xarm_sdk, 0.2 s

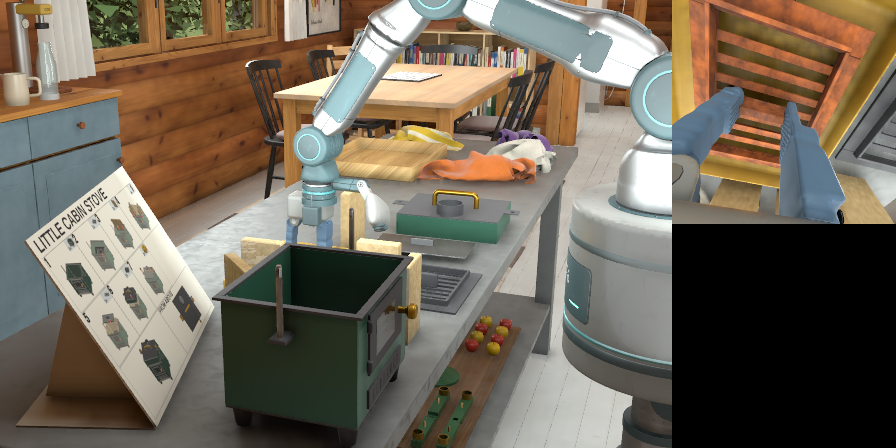R 599 -268 29, 0 0 -100, -95 32 0, 50. Base. Camera 479 1291 590, 5 -96 -29, -100 -5 0
arm.set_servo_cartesian([598.9, -268.1, 28.9, -179.8, -0.1, -108.5])
arm.set_gripper_position(468)
base.move(0.0, 0.0, 0.0)

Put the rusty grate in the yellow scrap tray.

arm.set_servo_cartesian([599.5, -266.8, 26.2, -179.1, -0.1, -108.5])
arm.set_gripper_position(374)
base.move(0.1, 0.0, 0.0)
